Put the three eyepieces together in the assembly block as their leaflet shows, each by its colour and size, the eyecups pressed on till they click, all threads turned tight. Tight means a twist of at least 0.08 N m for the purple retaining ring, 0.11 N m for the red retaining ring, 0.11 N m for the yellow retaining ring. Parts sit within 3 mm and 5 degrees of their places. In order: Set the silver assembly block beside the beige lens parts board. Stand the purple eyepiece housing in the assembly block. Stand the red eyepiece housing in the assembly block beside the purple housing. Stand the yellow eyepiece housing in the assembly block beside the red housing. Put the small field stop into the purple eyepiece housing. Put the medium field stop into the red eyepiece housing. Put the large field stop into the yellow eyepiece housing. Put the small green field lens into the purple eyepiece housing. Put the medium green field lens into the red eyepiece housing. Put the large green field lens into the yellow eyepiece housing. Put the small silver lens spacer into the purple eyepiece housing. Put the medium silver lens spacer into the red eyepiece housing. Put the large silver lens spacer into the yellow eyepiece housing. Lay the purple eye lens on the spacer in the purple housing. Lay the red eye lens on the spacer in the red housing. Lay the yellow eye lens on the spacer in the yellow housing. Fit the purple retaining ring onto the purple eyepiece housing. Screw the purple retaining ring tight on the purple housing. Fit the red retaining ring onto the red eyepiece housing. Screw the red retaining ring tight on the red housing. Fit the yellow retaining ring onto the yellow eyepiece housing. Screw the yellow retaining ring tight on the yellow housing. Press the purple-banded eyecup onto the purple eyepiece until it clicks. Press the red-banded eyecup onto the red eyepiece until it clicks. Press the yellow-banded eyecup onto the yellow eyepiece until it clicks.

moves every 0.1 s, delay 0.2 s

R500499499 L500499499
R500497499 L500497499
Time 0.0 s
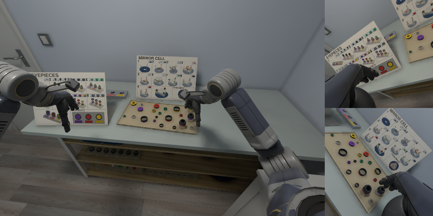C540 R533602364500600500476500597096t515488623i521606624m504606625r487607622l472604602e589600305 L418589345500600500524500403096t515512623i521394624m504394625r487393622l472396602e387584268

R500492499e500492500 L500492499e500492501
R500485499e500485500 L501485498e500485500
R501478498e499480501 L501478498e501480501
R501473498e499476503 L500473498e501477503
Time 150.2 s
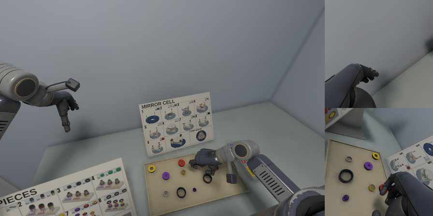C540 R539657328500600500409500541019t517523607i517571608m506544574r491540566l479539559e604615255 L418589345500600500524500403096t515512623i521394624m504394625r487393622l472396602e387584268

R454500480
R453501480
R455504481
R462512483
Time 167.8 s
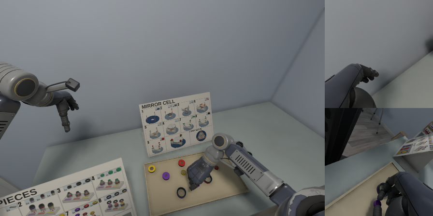C540 R542664321500600500415500447004t518532607i519558609m507544567r490541560l479540554e601615273 L418589345500600500524500403096t515512623i521394624m504394625r487393622l472396602e387584268

R534498525500518500500e506494498
R534499526500518500500e506493500
R534499526500519500500e505494501
R534500525500519500500e504495502
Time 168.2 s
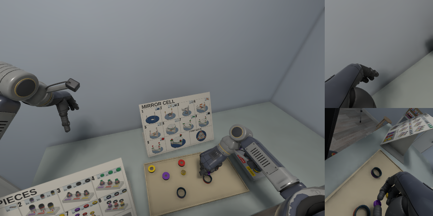C540 R556660332500600500404500472004t518532607i519558609m507544567r490541560l479540554e604612271 L418589345500600500524500403096t515512623i521394624m504394625r487393622l472396602e387584268

R534500525500519500500e503495504
R533499525501519500500e503494505
R533499525501518499500
R533500526500518499500
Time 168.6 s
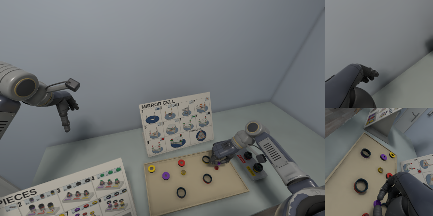C540 R571660344499600499400499501004t518532607i519558609m507544567r490541560l479540554e606610273 L418589345500600500524500403096t515512623i521394624m504394625r487393622l472396602e387584268

R533500526500519499500t500502499i500496498
R534499525501519499500i500495497
R533499525501519500500t500503498m500500499r500501499l500501499e502490512
R533499525501519500500i501495497r500501498e503488515
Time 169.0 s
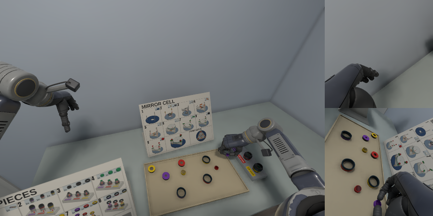C540 R586660356500600499404500529004t518532607i518558609m507544567r490541560l479540554e606607277 L418589345500600500524500403096t515512623i521394624m504394625r487393622l472396602e387584268

R533499525501518499500m500500498
R532500525500518499500l500500499
R529502522500516499500m500500498r500501499l500500499
R524505518501513499500
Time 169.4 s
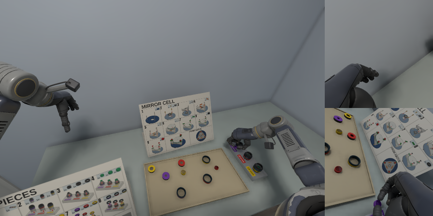C540 R601660368500600500416500555004t518532607i518558609m507544566r490542558l478541553e606602284 L418589345500600500524500403096t515512623i521394624m504394625r487393622l472396602e387584268

R515509511501509499500r500501499l500500499
R507510505501505500500
R502506501
Rt500501499i501496498m500500501l501500500
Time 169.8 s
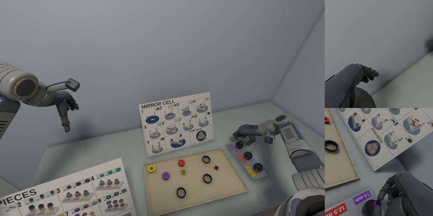C540 R610664375500600500427500569004t518532607i518558609m507544564r490543557l478541552e604600289 L418589345500600500524500403096t515512623i521394624m504394625r487393622l472396602e387584267

R499499498500500499500m500500502r500499502l501500501
Rm500500503l501499502
Rr500499502
hold
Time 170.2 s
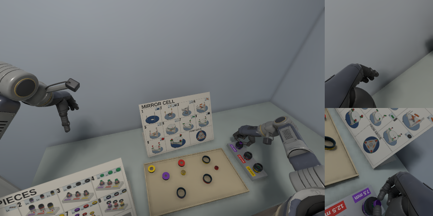C540 R610665375500600500428500569004t518532607i518558609m507544565r490542558l478541553e604600290 L418589345500600500524500403096t515512623i521394624m504394625r487393622l472396602e387584267

hold
hold
hold
R498499499
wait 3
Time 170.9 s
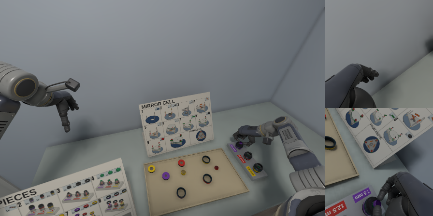C540 R610665375500600500428500569004t518532607i519558609m507544567r490541559l479540554e604600289 L418589345500600500524500403096t515512623i521394624m504394625r487393622l472396602e387584267

R500500498
R500501498
R499502499
R499503499
R499503499
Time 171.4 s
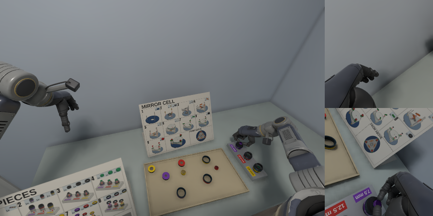C540 R610666375500600500428500569004t518532607i519558609m507544567r490541559l479540554e603601290 L418589345500600500524500403096t515512623i521394624m504394625r487393622l472396602e387584267

R499502499
hold
hold
Ri500498499m500500501r500500501l500500501
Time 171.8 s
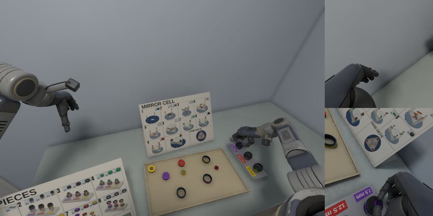C540 R610667375500600500428500569004t518532607i519558609m507544567r490541559l479540554e603601290 L418589345500600500524500403096t515512623i521394624m504394625r487393622l472396602e387584267

Rt500501500i500499500r500500501l500500501
Rt500499500i500501500m500500499r500500499l500500499
Rt500497500i500502500m500500499r500500499l500500499
Rt500496501i500504500
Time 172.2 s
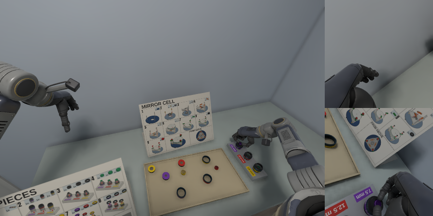C540 R610667375500600500428500569004t518532607i518558609m507544568r490541560l478540555e603601290 L418589345500600500524500403096t515512623i521394624m504394625r487393622l472396602e387584268

Rt500495500i500505500
Rt500498500i499508500m500500504r500500502l500500502
Rt500499499i499505499m500499505r500500503
Rt500501499m500500506r500500504
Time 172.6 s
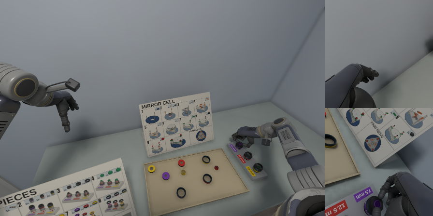C540 R610667375500600500428500569011t518527607i518564608m507544567r490541560l478540554e603601290 L418589345500600500524500403096t515512623i521394624m504394625r487393622l472396602e387584267

Rl501500502
Ri500499500r500500502
Rm500500501r500500502
Rl500500502
hold
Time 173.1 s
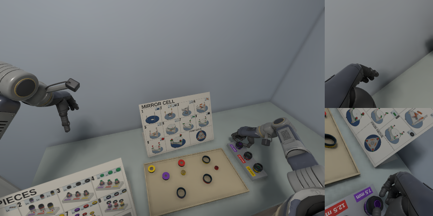C540 R610667375500600500428500569011t518528606i518566608m507544574r490541565l479540558e603601290 L418589345500600500524500403096t515512623i521394624m504394625r487393622l472396602e387584267

Rr500499501
R499497498t499497500i499503500l500500501
R498488497500499500500r500499501
R495480495500498500500l500499501
R485476488500495500500t500499500i500501500e510500484
R473479479500490500500e510504477
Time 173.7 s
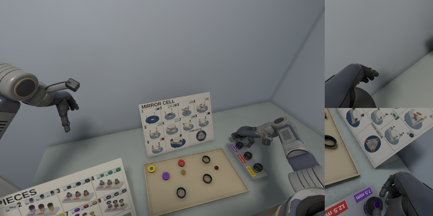C540 R610664375500600500427500568015t517526606i517568608m507544574r490540566l478540559e604601288 L418589345500600500524500403096t515512623i521394624m504394625r487393622l472396602e387584267

R465487472500487500500m500500501e506510475
R461494469500486501500l501500500e502513477
R459498469500485501500e499513480
R459499469500485500500e498513483
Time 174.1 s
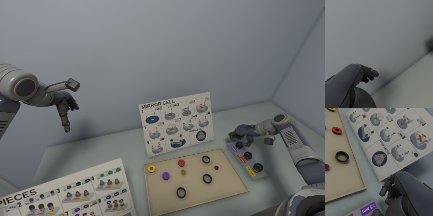C540 R598657366501600500417500556016t517525606i517569608m507544574r490540566l478539560e608605277 L418589345500600500524500403096t515512623i521394624m504394625r487393622l472396602e387584268

R460501469500485500500e497512484
R462504470500485501500
R468512474499487501500
R475521479499490500500
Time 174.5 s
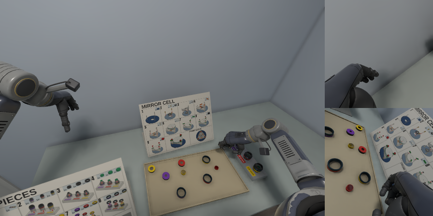C540 R580657352501600501407500536016t517525606i517569608m507544574r490540566l479539560e606610268 L418589345500600500524500403096t515512623i521394624m504394625r487393622l472396602e387584268

R484525488500494500500
R492525494
R498521497
R500515499
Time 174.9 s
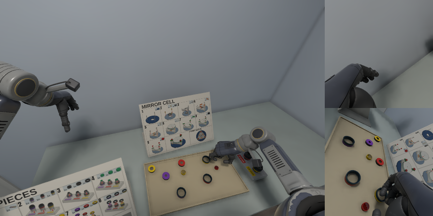C540 R571666345500600500403500524016t517525606i517569608m507544574r490540566l479539560e602616266 L418589345500600500524500403096t515512623i521394624m504394625r487393622l472396602e387584268

R500508499
R500502499500499500500
R500499499e503496502
hold
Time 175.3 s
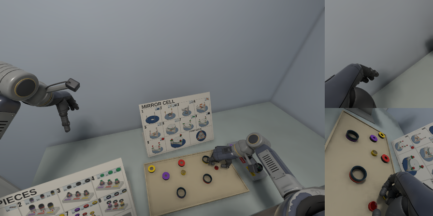C540 R571672345500600500403500524016t517525606i517569608m507544574r490540566l479539560e601617266 L418589345500600500524500403096t515512623i521394624m504394625r487393622l472396602e387584268

hold
R500506499
R500512499
R500512499
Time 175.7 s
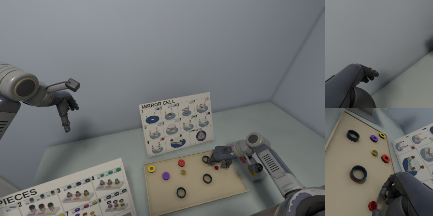C540 R571673345500600500403500523016t517525606i517569608m507544574r490540566l479539560e601617266 L418589345500600500524500403096t515512623i521394624m504394625r487393622l472396602e387584268

R500509499
hold
R500501499
hold
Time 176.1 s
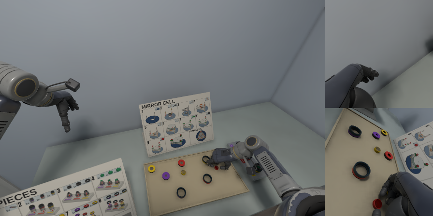C540 R571678345500600500403500523016t517525606i517569608m507544574r490540566l479539560e600618266 L418589345500600500524500403096t515512623i521394624m504394625r487393622l472396602e387584268

hold
Rt500504500i500496500
Rt500505500i500495500
Ri501495500
Ri501495500
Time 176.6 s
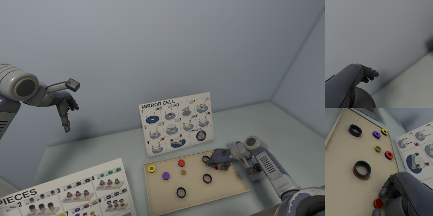C540 R571678345500600500403500523012t517528606i517566608m507544574r490540566l479539560e600618266 L418589345500600500524500403096t515512623i521394624m504394625r487393622l472396602e387584268

Ri501495500
Rt500501500i500495500
Rt501502500i500497500
Rt501501499i500499499m500500499
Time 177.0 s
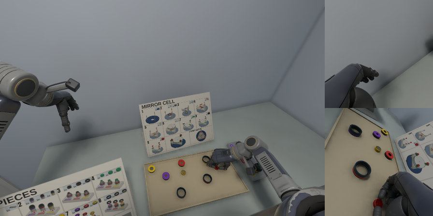C540 R571678345500600500403500523007t517530607i518561608m507544574r490540566l479539560e600618266 L418589345500600500524500403096t515512623i521394624m504394625r487393622l472396602e387584268

Rt501503498i501497498m500500497r500500497l500500498
hold
Rt500504498i501494498m500500497r500500497l501500497
Rm500500497r500500497l501500497
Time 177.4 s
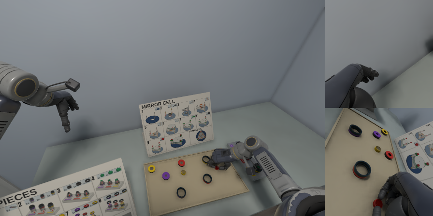C540 R571678345500600500403500523006t518531607i518561608m507544572r490540564l479539558e600618266 L418589345500600500524500403096t515512623i521394624m504394625r487393622l472396602e387584268

Rm500500497r500500497
Ri501494497m500500497r500500497l500500498
Rm500500497r500500497l500500498
hold
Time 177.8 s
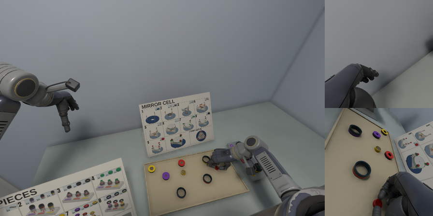C540 R571678345500600500403500523006t518531607i518561609m507544568r490540560l479539555e600618266 L418589345500600500524500403096t515512623i521394624m504394625r487393622l472396602e387584268

Rm500500497r500501498l500501498
hold
R500500499
Rm500501498r499501499l500501499
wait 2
R500494499t499504497r500501499l500501499
R500487499
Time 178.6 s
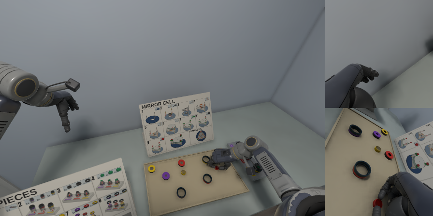C540 R571678345500600500403500523007t518531607i518561608m507545563r490541557l478541552e600618266 L418589345500600500524500403096t515512623i521394624m504394625r487393622l472396602e387584268

R502478500500501500500
R504473500500502500500
R512470503500504500500e511489500
R522470506500508500500e513486501
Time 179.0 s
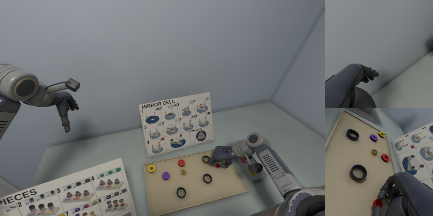C540 R572669345500600500403500525007t518531607i518561609m507545563r490542557l478542551e602616266 L418589345500600500524500403096t515512623i521394624m504394625r487393622l472396602e387584268

R535479510500512500500e510488501
R544489512500515501500e507490502
R548496513500516500500e507491503
R548499513500516500500e506491505
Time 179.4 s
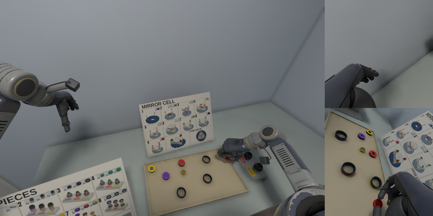C540 R586660350500600500409500541007t518531607i518561609m507545563r490542557l478542551e607611266 L418589345500600500524500403096t515512623i521394624m504394625r487393622l472396602e387584268

R544499513500516500500e505491507
R540500511500514499500e504491508
R534502509501512499500e502493508
R527504507501509499500e501495508
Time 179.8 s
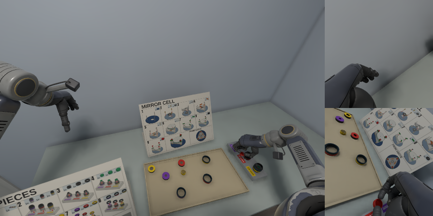C540 R606660355499600499421500561007t518531607i518561609m507545563r490542557l478542551e609607269 L418589345500600500524500403096t515512623i521394624m504394625r487393622l472396602e387584268

R517507504500506499500
R508509502500503500500
R503505500
R500501499500501499500
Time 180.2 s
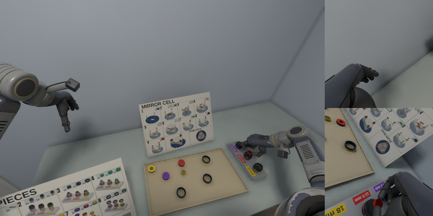C540 R614664358499600500427500569007t518531607i518561609m507545563r490542557l478542551e609606272 L418589345500600500524500403096t515512623i521394624m504394625r487393622l472396602e387584268

hold
hold
hold
hold
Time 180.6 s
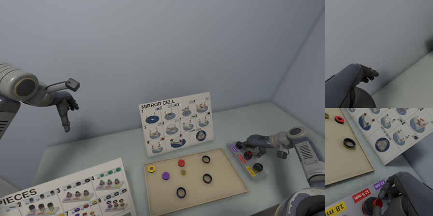C540 R615664358500600500428500569007t518531607i518561609m507545563r490542557l478542551e609606271 L418589345500600500524500403096t515512623i521394624m504394625r487393622l472396602e387584268

hold
hold
R499498499
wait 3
R499501499
R499503499
R499503499
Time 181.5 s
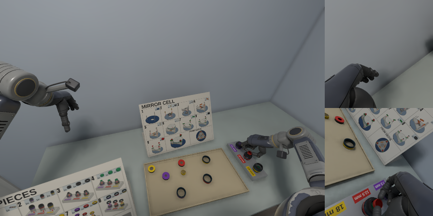C540 R615664358500600500428500569007t518531607i518561609m507545563r490542557l478542551e609606272 L418589345500600500524500403096t515512623i521394624m504394625r487393622l472396602e387584268

R500503498
R500503498
R499502499
R499501499
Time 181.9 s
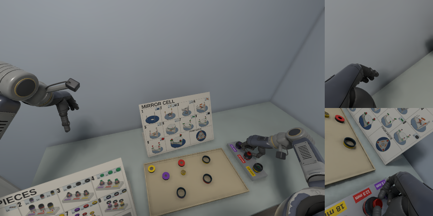C540 R615666358500600500428500569007t518531607i518561609m507545563r490542557l478542551e608607272 L418589345500600500524500403096t515512623i521394624m504394625r487393622l472396602e387584268

hold
hold
Rt499503499i501495498
Rt499501499i500498499
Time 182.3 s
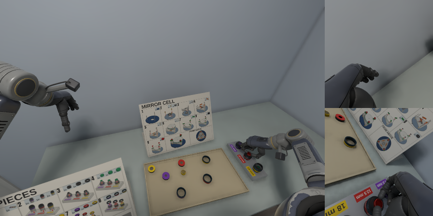C540 R615666358500600500428500569007t518531607i518561608m507545563r490542557l478542551e608607272 L418589345500600500524500403096t515512623i521394624m504394625r487393622l472396602e387584268

Rt500499500i500501500
Rt501498500i500502500
Rt501496501i500504500
Rt500495500i499505500
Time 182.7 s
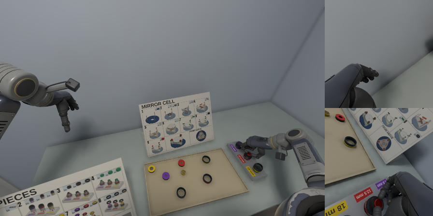C540 R615666358500600500428500569008t517530607i518561608m507545563r490542557l478542551e608607272 L418589345500600500524500403096t515512623i521394624m504394625r487393622l472396602e387584268

Rt500497500i499507500m500499505r500498503l500499501
Rm500498507r500498506l501498505
Rt500500499i500502499m500498508r500499506l500499504
Rm500500506r500500503l500499503
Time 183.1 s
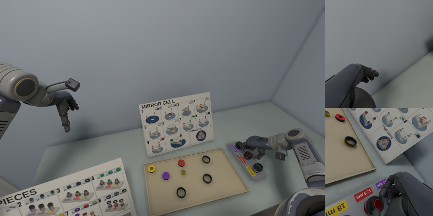C540 R615666358500600500428500569015t518526607i517568608m507544567r490540559l478541553e608607272 L418589345500600500524500403096t515512623i521394624m504394625r487393622l472396602e387584268

Ri500499500r500500502l500500502
Rm499501502r500500502
hold
R499497499t499497500i499502500m500500501r500500502l500500502
R497488499r500500502
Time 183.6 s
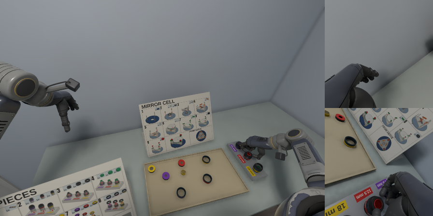C540 R615666358500600500428500569015t518526606i517568608m506544573r490540564l478540557e608607272 L418589345500600500524500403096t515512623i521394624m504394625r487393622l472396602e387584268

R493478497
R479477494l501500501
R463481491e500507482
R453489488e496511480
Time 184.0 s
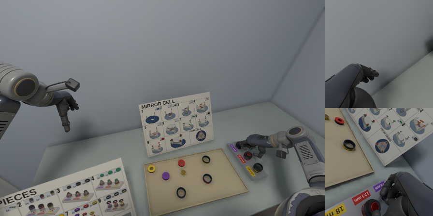C540 R612660358501600500428501569019t517523606i517570608m506544574r490540566l478540558e609607268 L418589345500600500524500403096t515512623i521394624m504394625r487393622l472396602e387584267

R449495488l500499501e492514483
R448499488e490515486
R448499488e490514489
R449499488e489513491
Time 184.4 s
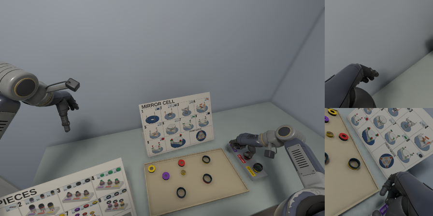C540 R592657353501600500428501569019t517523606i517570608m507544574r490540566l479539559e606613260 L418589345500600500524500403096t515512623i521394624m504394625r487393622l472396602e387584268

R449499488e488512494
R449499488e488512496
R449500488e488512498
R449500487e488511501
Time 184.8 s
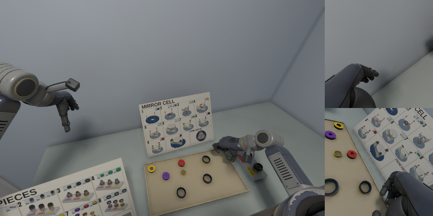C540 R569657348501600500428501569019t517523606i517570608m507544574r490540566l479539560e601619257 L418589345500600500524500403096t515512623i521394624m504394625r487393622l472396602e387584268

R449499488e488511503
R449500488e486512505
R450502488e485512506
R456510489e484512504
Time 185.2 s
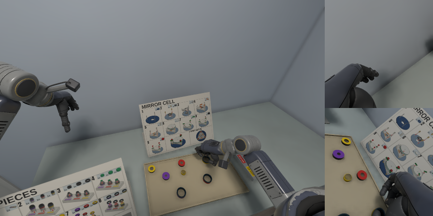C540 R547657343500600500428501569019t517523606i517570608m507544574r490540566l479539560e595624258 L418589345500600500524500403096t515512623i521394624m504394625r487393622l472396602e387584268

R464519491e483512500
R477525494e486510496
R489527496
R497522498
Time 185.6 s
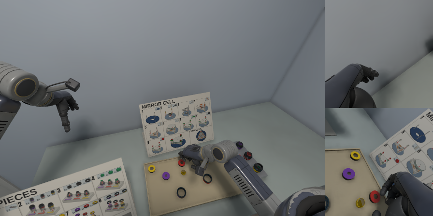C540 R529663339500600500428501569019t517523606i517570608m507544574r490540566l479539560e588628258 L418589345500600500524500403096t515512623i521394624m504394625r487393622l472396602e388584268

R500516499
R501508499
R501502499
hold
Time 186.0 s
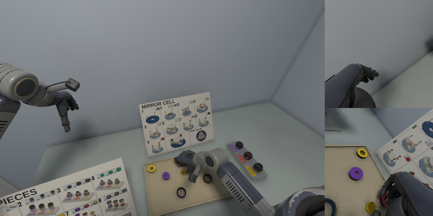C540 R527672339500600499428501569019t517523606i517570608m507544574r490540566l479539560e586630256 L418589345500600500524500403096t515512623i521394624m504394625r487393622l472396602e387584268

hold
R500499499501500500500
hold
R501503499
R501510499
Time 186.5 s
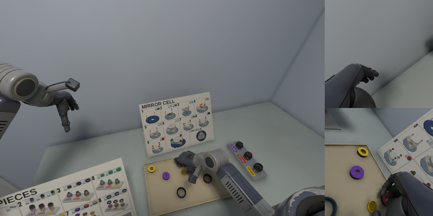C540 R527672339500600500428500569019t517523606i517570608m507544574r490540566l479539560e587630256 L418589345500600500524500403096t515512623i521394624m504394625r487393622l472396602e387584268

R500514498
R500512499
R501507499
hold
